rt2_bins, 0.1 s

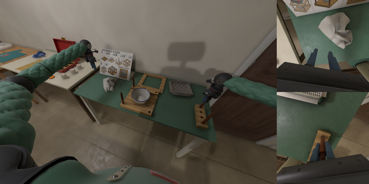R 668 -437 121, 0 0 -100, 39 -92 0, 17. L 880 565 202, 0 0 -100, -58 -81 0, 35. Base. Camera 143 12 682, 69 10 -71, 15 -99 0

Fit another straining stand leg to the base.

0 128 128 134 128 128 128 255 128 128 128 128 128 128 174 128 128 128
